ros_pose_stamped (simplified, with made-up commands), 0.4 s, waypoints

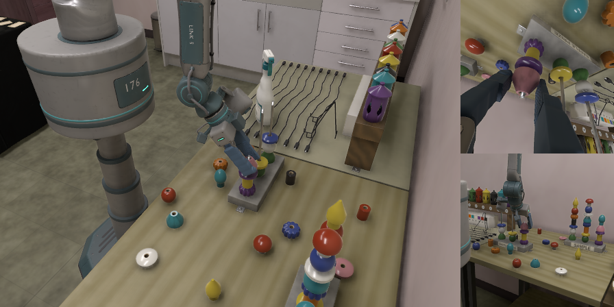R 552 -19 139, 54 21 -82, -30 95 4, 45. Base. Camera 829 -688 731, -36 69 -62, 89 46 0
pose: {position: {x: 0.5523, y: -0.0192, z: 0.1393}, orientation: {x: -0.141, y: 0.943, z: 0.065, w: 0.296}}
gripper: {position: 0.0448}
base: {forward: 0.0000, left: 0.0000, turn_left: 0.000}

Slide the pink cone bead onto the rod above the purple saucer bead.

pose: {position: {x: 0.5516, y: -0.0192, z: 0.1338}, orientation: {x: -0.137, y: 0.943, z: 0.062, w: 0.296}}
gripper: {position: 0.0599}
base: {forward: 0.0002, left: -0.0003, turn_left: 0.000}
